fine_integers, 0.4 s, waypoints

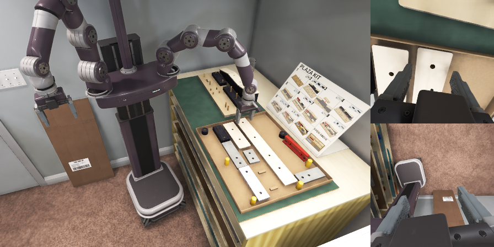R 249 -370 351, 0 0 -100, 0 -100 0, 94. L 369 508 61, 0 0 -100, 18 98 0, 74. Base. Camera 1089 -252 919, -66 34 -66, 48 88 -2
24907,-36959,35087,31413,4,-22,9400,36907,50775,6108,-2909,-31256,-4,7380,0,0,0

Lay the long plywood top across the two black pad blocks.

24920,-36958,35085,31420,3,-6,9400,36917,50727,3902,-2769,-31248,9,7380,-4,2,1
